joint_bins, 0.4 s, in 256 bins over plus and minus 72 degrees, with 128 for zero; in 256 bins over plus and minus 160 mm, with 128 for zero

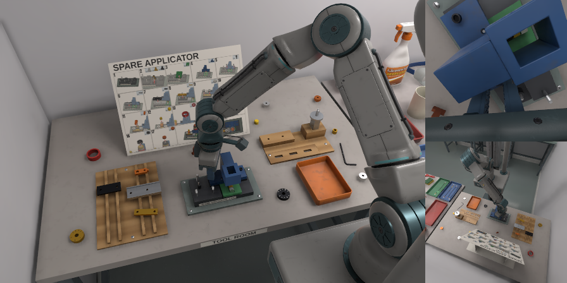R joints -1 50 47 109 -52 45 -168, 452 285 859, 0 0 -100, -91 42 0, 16. Torso joints 538. Base. Camera -194 429 1677, 68 -16 -72, -25 -97 -2

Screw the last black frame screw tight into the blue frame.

129 128 129 129 126 128 128 1 127 128 128 128
